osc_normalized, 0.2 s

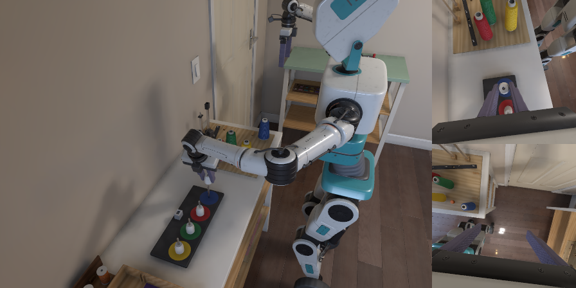R 367 -358 348, 0 0 -100, 0 -100 0, 128. L 481 373 128, 0 -35 -94, -100 -2 0, 30. Base. Camera 88 1150 947, 33 -73 -60, -92 -39 -3

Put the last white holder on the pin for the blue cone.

[0.000, 0.000, 0.000, 0.000, 0.000, 0.000, -1.00, 0.001, 0.019, -0.033, 0.000, 0.000, 0.000, 0.62, 0.000, 0.000, 0.000]
